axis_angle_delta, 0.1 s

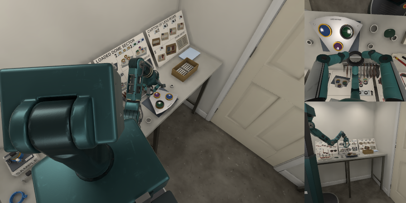R 450 -364 169, 0 1 -100, 21 98 1, 38, tips 0 -27 151, 24 14 151, -24 14 151. Base. Camera -91 -41 965, 48 -30 -82, -51 -86 2

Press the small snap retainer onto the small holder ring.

position: 2.1 -4.9 -1.7; rotation: -0.55 -0.52 0.66 0.9; gripper: 2.4; thumb: 0.0 3.1 -1.7; index: -4.0 -2.1 -2.9; middle: 3.9 -2.1 -2.8
